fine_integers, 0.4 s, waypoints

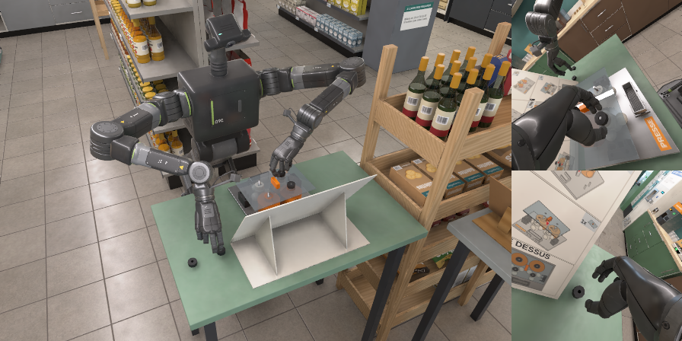R 542 -257 68, 0 0 -100, 97 -25 0, 44, tips 15 17 124, 24 77 125, 6 77 125, -10 40 66, -21 39 59. L 378 75 108, 0 1 -100, -14 99 1, 33, tips 15 -23 124, 23 -71 126, 7 -71 125, -10 -41 66, -22 -39 59. Base. Camera 1319 -508 992, -70 35 -63, 46 89 -1
54214,-25741,6816,-24875,-19186,7,4445,1518,1719,12436,2410,7650,12496,599,7678,12492,-969,3995,6617,-2106,3927,5921,37813,7539,10796,-2280,31288,86,3336,1492,-2256,12419,2342,-7059,12580,675,-7124,12545,-971,-4065,6572,-2161,-3893,5940,0,0,0

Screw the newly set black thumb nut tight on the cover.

54239,-25774,6768,-24866,-19182,1,4453,1531,1745,12436,2408,7606,12493,596,7633,12488,-971,3995,6626,-2168,3931,5842,37664,7406,10769,-10849,29524,35,3319,1502,-2244,12418,2339,-7053,12581,673,-7130,12541,-975,-4064,6582,-2141,-3896,5948,-1,-1,1
